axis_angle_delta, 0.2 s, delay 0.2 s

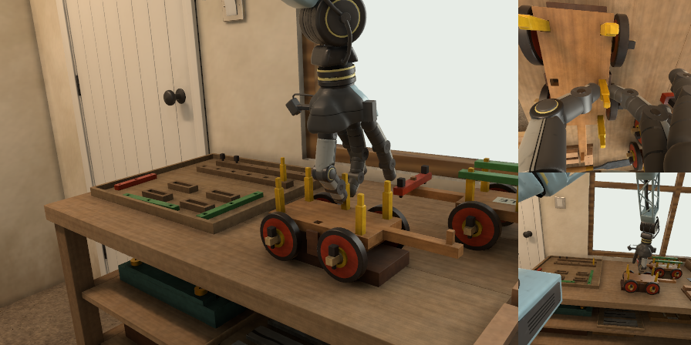R 722 -365 936, 11 2 -99, 99 12 11, 7, tips 0 -17 175, 30 97 176, 0 13 178, -30 96 176. Camera 123 -890 1181, 60 76 -26, 77 -63 -6

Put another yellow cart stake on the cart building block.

position: 0.0 0.0 0.0; gripper: 2.5; thumb: 0.0 -0.9 0.0; index: 0.0 1.3 -0.7; middle: 0.0 1.0 -0.1; ring: 0.0 1.3 -0.8
